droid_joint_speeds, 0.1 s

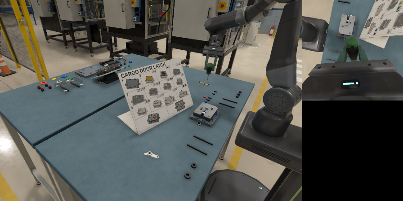R joints 17 23 86 27 89 -127, 431 -68 218, -14 51 -85, 96 27 0, 33. Torso joints 487. Base. Camera 142 887 553, 51 -69 -52, -80 -60 2

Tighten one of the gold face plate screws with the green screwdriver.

[0.04, 0.06, 0.00, 0.57, 0.57, -0.13, 1.00, 0.000, 0.000, 0.000, 0.00]
